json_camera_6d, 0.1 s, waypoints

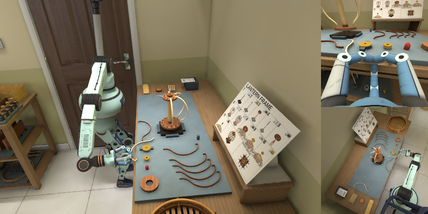R -156 266 1166, 97 -16 17, 22 86 -46, 5, tips 0 -10 131, 7 2 132, -13 7 132. Base. Camera 851, -5 -85 -52
{"arm": {"position": [-0.156, 0.266, 1.166], "rotation": [0.077, -0.484, -0.872, 0.220, 0.861, -0.459], "gripper": 0.005, "thumb": [0.000, -0.010, 0.131], "index": [0.007, 0.002, 0.132], "middle": [-0.013, 0.007, 0.132]}, "base": [0.000, 0.000, 0.000]}

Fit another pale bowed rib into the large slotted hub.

{"arm": {"position": [-0.157, 0.266, 1.166], "rotation": [0.075, -0.477, -0.875, 0.215, 0.865, -0.453], "gripper": 0.000, "thumb": [0.000, -0.005, 0.128], "index": [-0.001, -0.001, 0.126], "middle": [-0.004, 0.002, 0.126]}, "base": [0.000, 0.000, 0.000]}
